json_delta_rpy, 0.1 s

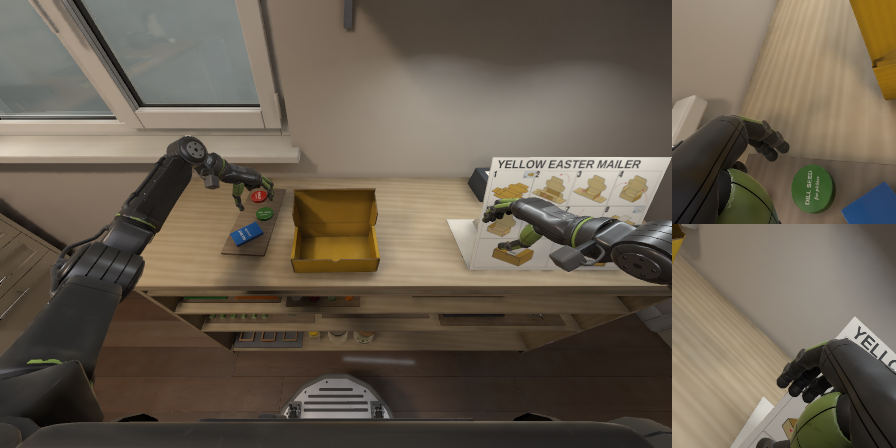R 419 -363 1019, 33 9 -94, 91 23 34, 50, tips 15 15 125, 21 80 125, 4 79 125, -13 80 121, -28 82 109. L 615 249 930, 1 0 -100, -55 83 -1, 77, tips 15 0 124, 24 -93 125, 6 -93 125, -10 -40 66, -21 -39 60. Base. Head 0 49. Camera 100 -1 1408, 66 0 -75, 0 -100 0

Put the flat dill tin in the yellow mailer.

{"right": {"position": {"x": 0.5, "y": -0.2, "z": -0.3}}, "left": {"position": {"x": 1.6, "y": -4.0, "z": -12.7}, "rotation": {"roll": 0.0, "pitch": 0.1, "yaw": -1.0}}}
